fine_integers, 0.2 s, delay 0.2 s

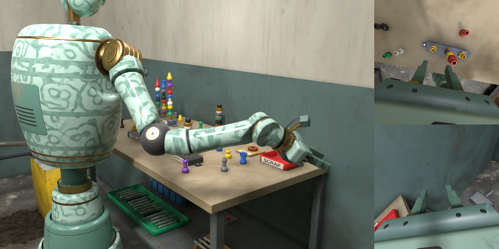R 266 -828 979, 66 -58 -48, -73 -65 -23, 44. L 365 68 1013, -1 0 -100, -26 -97 0, 44. Base. Camera -742 -1181 1347, 74 62 -25, 64 -77 -1
26617,-82849,97888,22269,-11863,14517,4405,36504,6782,101272,-31145,4086,92,4401,0,0,0

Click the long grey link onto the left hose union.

27273,-74572,97170,25305,-10973,11779,4406,36084,13801,99582,-31105,4070,148,4401,2,0,-1
